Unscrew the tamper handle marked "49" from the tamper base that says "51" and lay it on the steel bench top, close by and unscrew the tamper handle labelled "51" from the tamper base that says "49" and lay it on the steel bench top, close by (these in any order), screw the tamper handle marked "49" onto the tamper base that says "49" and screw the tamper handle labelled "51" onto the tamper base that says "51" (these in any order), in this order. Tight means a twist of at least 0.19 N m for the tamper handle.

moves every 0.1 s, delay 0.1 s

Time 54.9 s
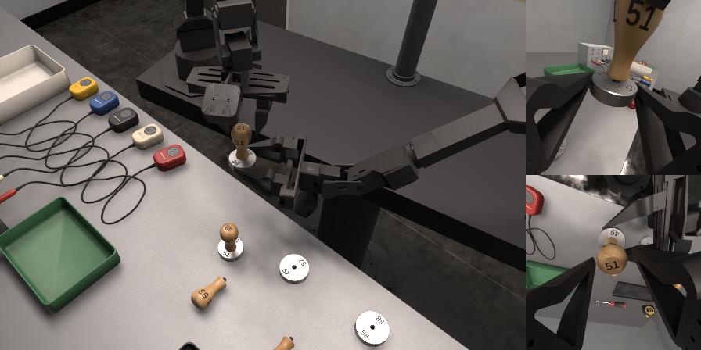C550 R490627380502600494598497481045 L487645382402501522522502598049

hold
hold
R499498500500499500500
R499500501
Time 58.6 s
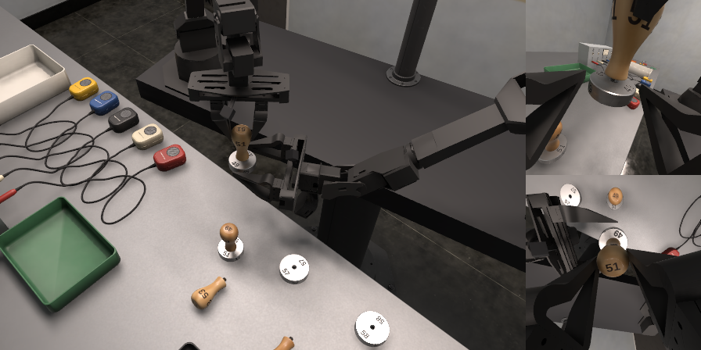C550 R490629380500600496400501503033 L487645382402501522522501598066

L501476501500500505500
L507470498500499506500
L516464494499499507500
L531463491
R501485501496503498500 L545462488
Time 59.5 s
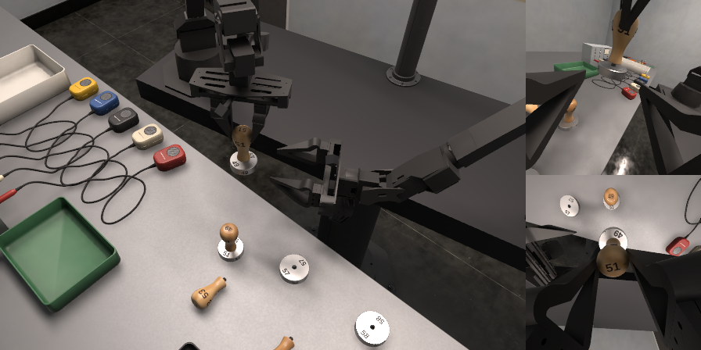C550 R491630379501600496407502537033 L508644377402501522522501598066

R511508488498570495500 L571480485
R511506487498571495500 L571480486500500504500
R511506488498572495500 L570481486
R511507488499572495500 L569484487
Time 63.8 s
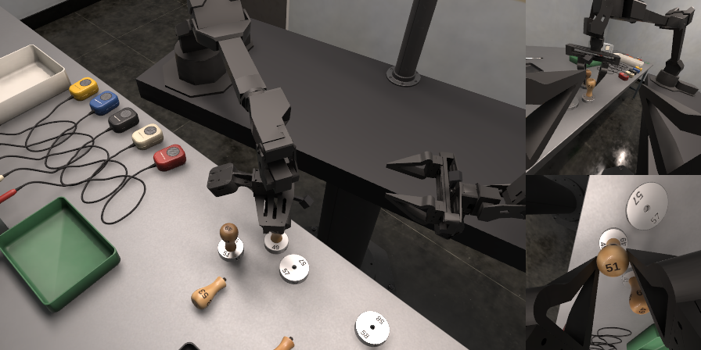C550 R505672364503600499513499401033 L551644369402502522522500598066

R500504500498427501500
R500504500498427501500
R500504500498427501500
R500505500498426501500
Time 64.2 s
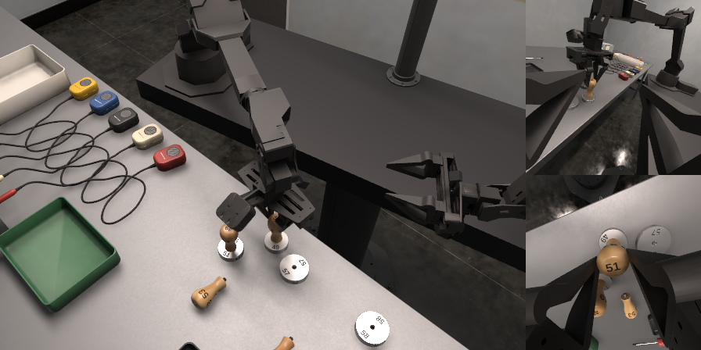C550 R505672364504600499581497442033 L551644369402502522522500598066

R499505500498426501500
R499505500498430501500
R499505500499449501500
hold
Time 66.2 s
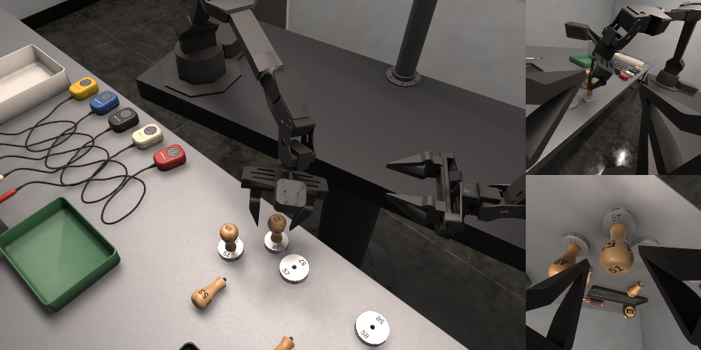C550 R504672363480590461598516486060 L551644369402502522522500598066

R501486497465518503500
R500495498467516503500
R500496498467514502500
R501497498470512501500
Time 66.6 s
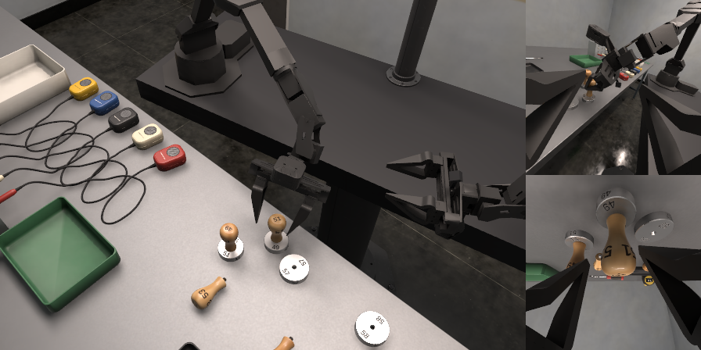C550 R503672362467574442592511461060 L551644369402502522522500598066

R501499499478507501500
R502498499487503502500
hold
R501496500
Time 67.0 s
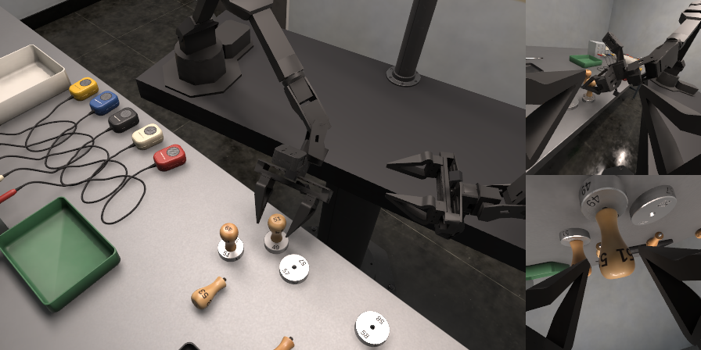C550 R503672362459556428586499450060 L551644369402502522522500598066

R501495500
R504493497498500500500
R508490494497500499500
hold
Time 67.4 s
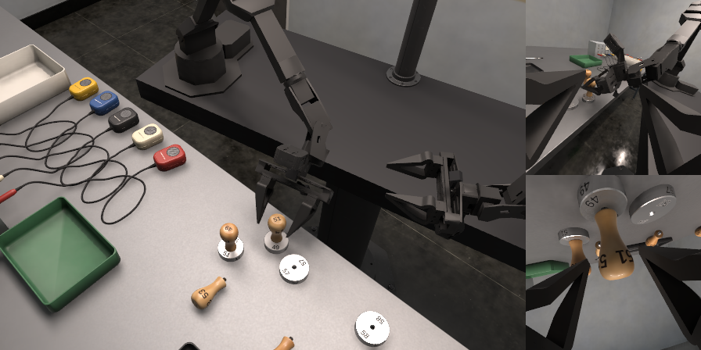C550 R503672362458555428587500450060 L551644369402502522522500598066

R507489494
R505491496 L500488500
hold
R503493497498500499460
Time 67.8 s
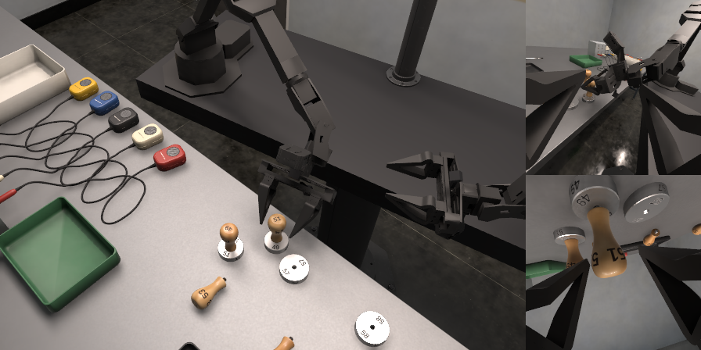C550 R504671361459555427587498450060 L551644369402502522522500598066

R503493497498500500460
R503493497498500500460
R503493497498500500468
R503490497498500499500
R504477494496500498500
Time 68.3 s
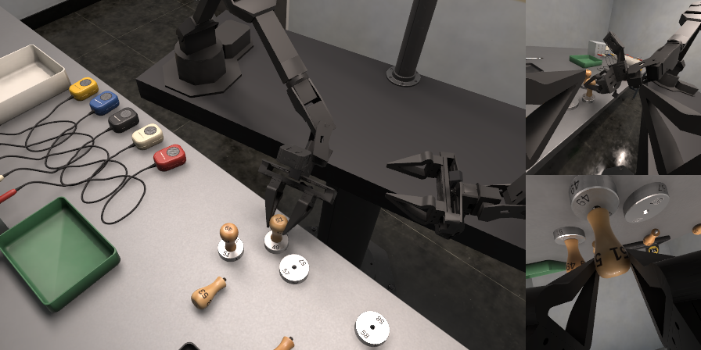C550 R504672361459555427586499450032 L551644369402502522522500598066

R505462491494500497500
R505455491
R504452492493500496500
R503454494
hold
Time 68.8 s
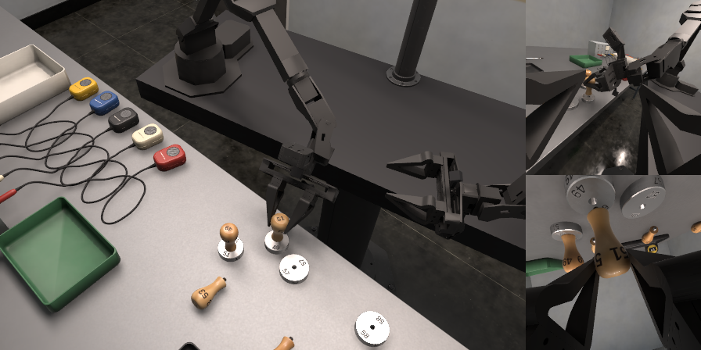C550 R505668360459554427587498450032 L551644369402502522522500598066

hold
hold
R500465490495502487500
R497461484494505476500
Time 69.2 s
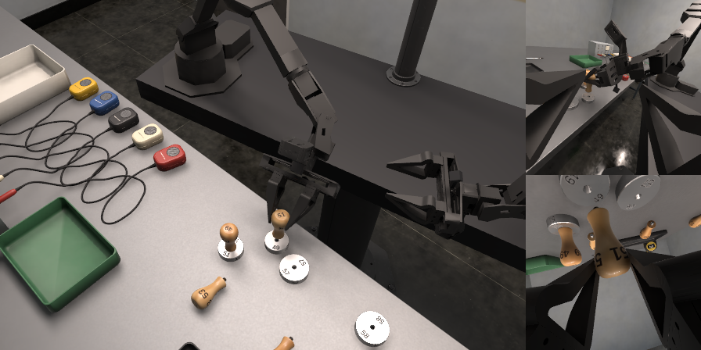C550 R505666360459554426587497450032 L551644369402502522522500598066

R494459475494509462500
R491461468495514453500
R489475464499518449500
R488488462503521449500
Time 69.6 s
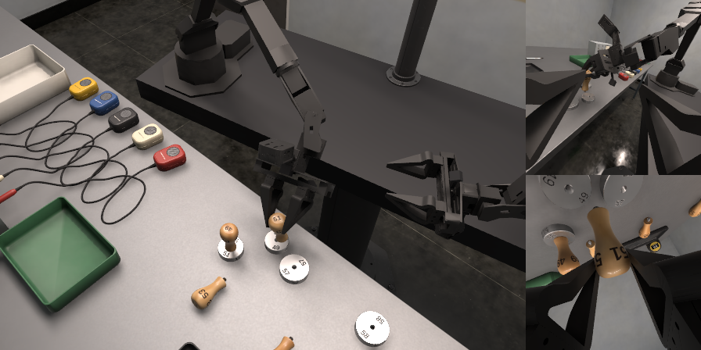C550 R503664355472566431575470441032 L551644369402502522522500598066

R486491461506524449500
R485496462510527449500
R486502466514529449500
R489506470517531450500
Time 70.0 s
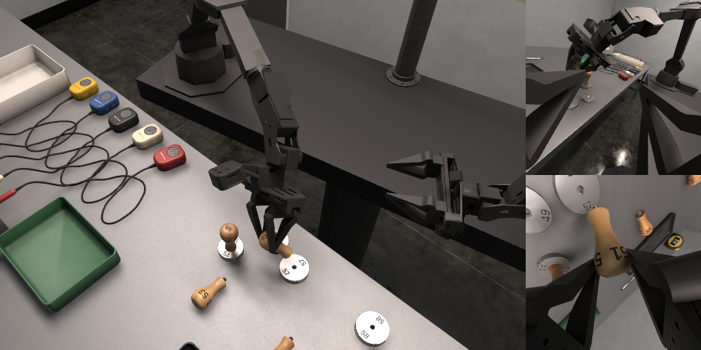C550 R499664346492579440540447425032 L551644369402502522522500598066

R493514476521533451500
R496522481524533454500
R498525486526532458500
R499524490526529464500
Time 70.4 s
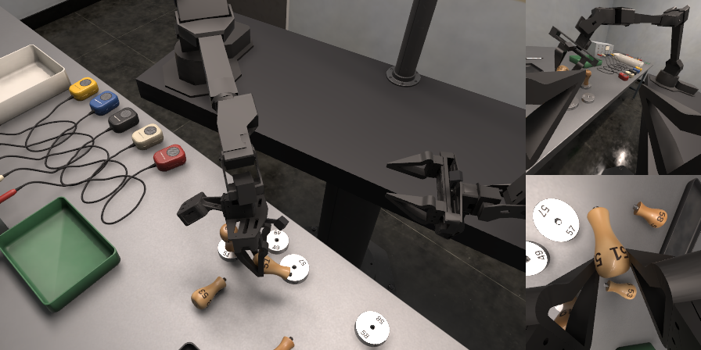C550 R496672338521589459479463409032 L551644369402501522522500598066

R500519493521522473500
R500516495515515481500
R500515497508508489500
R500516498504504495500
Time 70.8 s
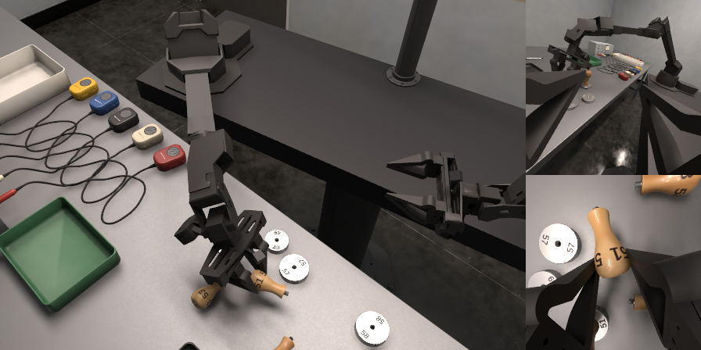C550 R496680337537589473453493412032 L551644369402501522522500598066

R499512498
R500506497
R500499496
R500496496
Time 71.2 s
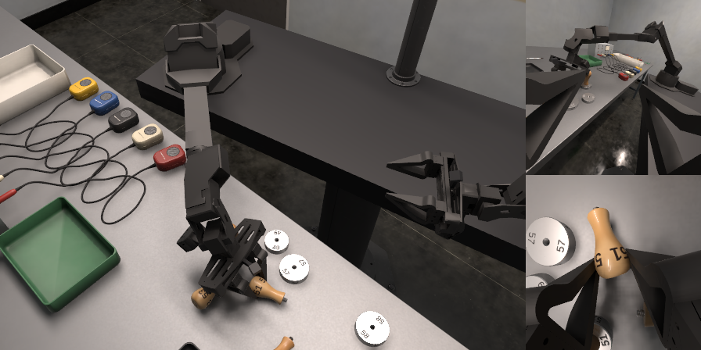C550 R496687338540588476450499414032 L551644369402501522522500598066

R500495497498500499500
hold
hold
R500485495497500499510
R501476493496500499509
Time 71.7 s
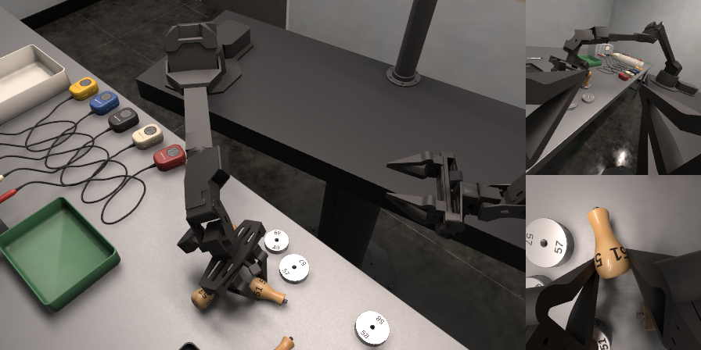C550 R496687338540588475450499413032 L551644369402501522522500598066

R501474493495500499500
R501472493495500499515
R499464494
R496453495494500499500
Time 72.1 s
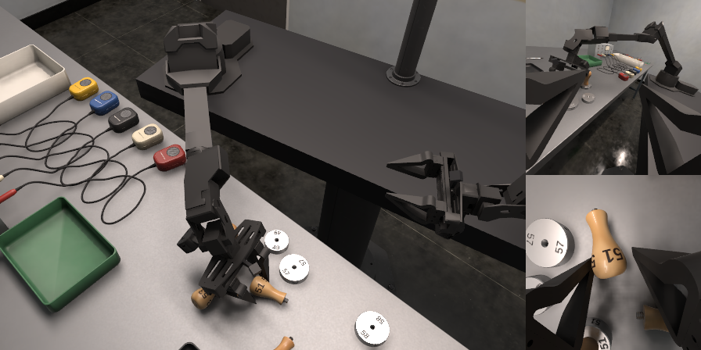C550 R496687338540588475450499413056 L551644369402501522522500598066

R491443499495502500500
R486433502497505501500
R485427508502513504500
R485426516508520508500
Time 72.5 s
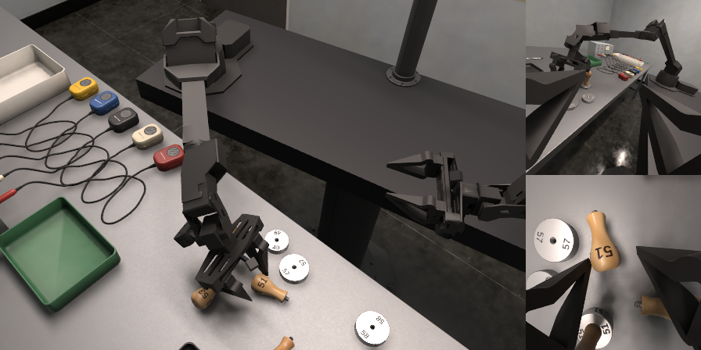C550 R494681339539589476448500415056 L551644369402501522522500598066

R483430530514528513500
R481436543517532516500
R481442547516533517500
R482447543513530517500
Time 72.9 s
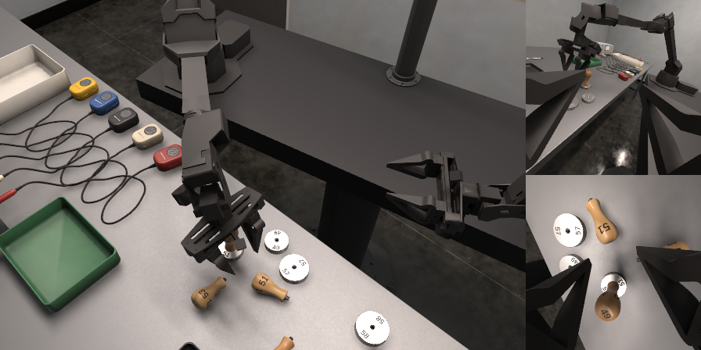C550 R489671347523596485427507432056 L551644369402501522522500598066

R486457532507523513500
R491466521503515509500
R495472511499508505500
hold
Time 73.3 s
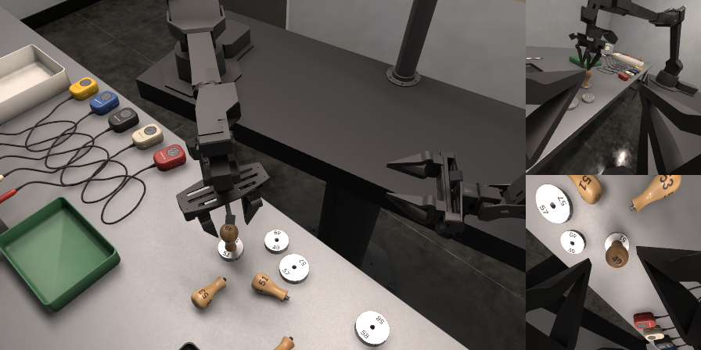C550 R484664359504600496410502456056 L551644369402501522522500598066

hold
hold
R499495498497500500500
R497517498498500500500
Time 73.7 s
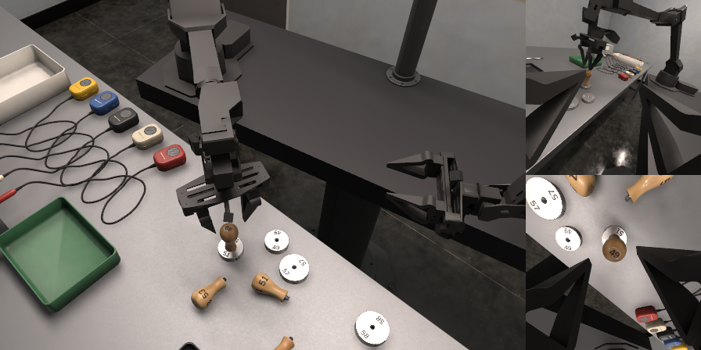C550 R483665360502600498409501459056 L551644369402501522522500598066

R497533497498501500500
R498543496499501500500
R498539497
R498527498500501500500
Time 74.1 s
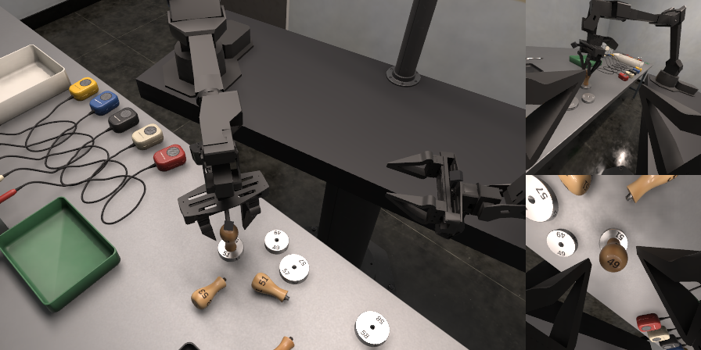C550 R483675360501600498409500459056 L551644369402501522522500598066

R497513499
hold
R498500499
hold
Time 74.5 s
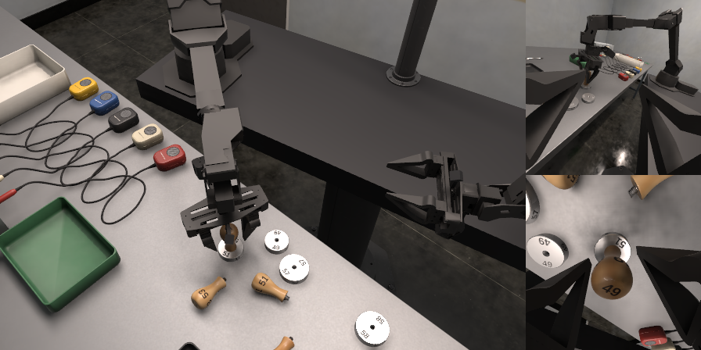C550 R482680360501600498409501459056 L551644369402501522522500598066

R500495498
R503484496496500499500
R506473494494499498500
R507471493493499498500
R507470493
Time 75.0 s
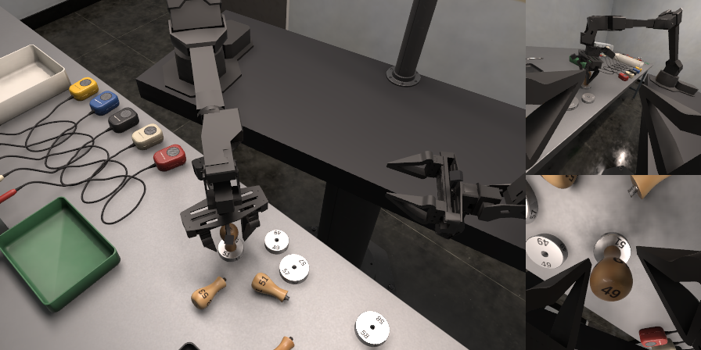C550 R483681360502600498409501459056 L551644369402501522522500598066

R505470493493499498460
R504470494493499498460
R503471494494499498460
R503472494494500499490
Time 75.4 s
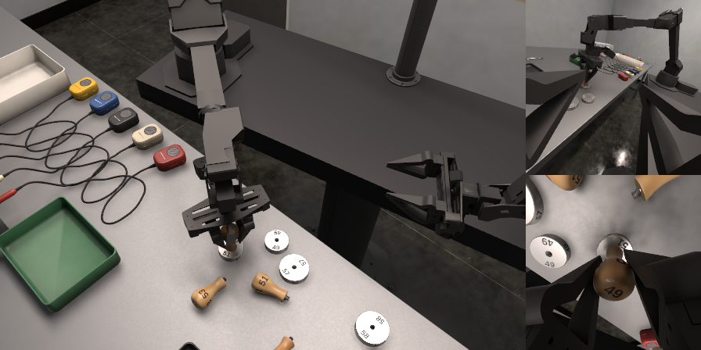C550 R483680360502600497409501459027 L551644369402501522522500598066

R503466493494500499490
R503457491493500499490
R503444491 L492491501
R503432493492499498500 L478494502500500502500
R505424502492498498500 L461496505
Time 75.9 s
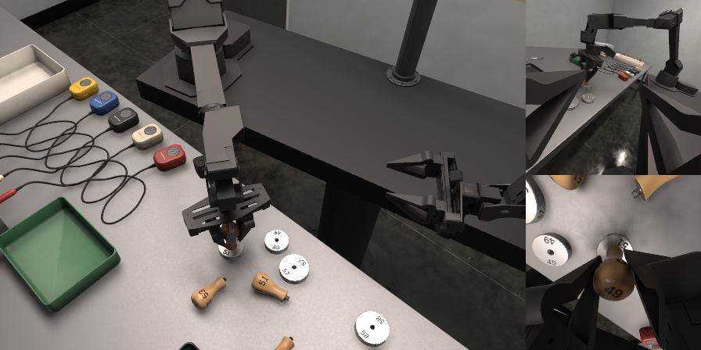C550 R483678360502600498409501459027 L550644369402501522522501598066

R507422514494497499500 L447499509
R510421525495496499500 L440499512
R511420533496496499500 L437498515
R511418537495495499500 L437497516
